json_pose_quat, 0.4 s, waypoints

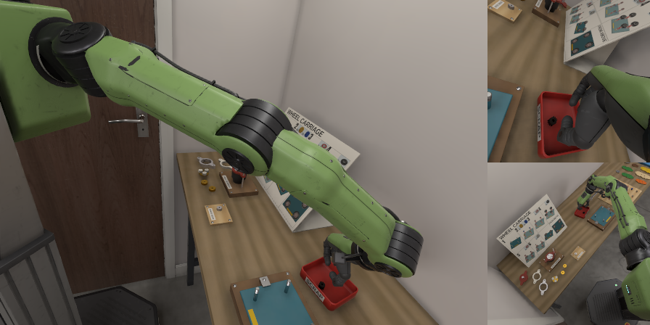R 174 -696 58, 0 1 -100, 92 39 0, 10, tips 18 29 106, 17 65 108, 7 43 74, -10 41 66. Base. Camera -287 -607 533, 83 28 -47, 38 -92 12
{"arm": {"position": [0.174, -0.696, 0.058], "rotation": [0.002, -0.552, -0.834, -0.002], "gripper": 0.010, "thumb": [0.018, 0.029, 0.106], "index": [0.017, 0.065, 0.108], "middle": [0.007, 0.043, 0.074], "ring": [-0.010, 0.041, 0.066]}, "base": [0.000, 0.000, 0.000]}

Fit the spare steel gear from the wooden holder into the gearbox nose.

{"arm": {"position": [0.174, -0.695, 0.153], "rotation": [0.000, -0.554, -0.833, 0.002], "gripper": 0.011, "thumb": [0.018, 0.028, 0.106]}, "base": [0.000, 0.000, -0.001]}
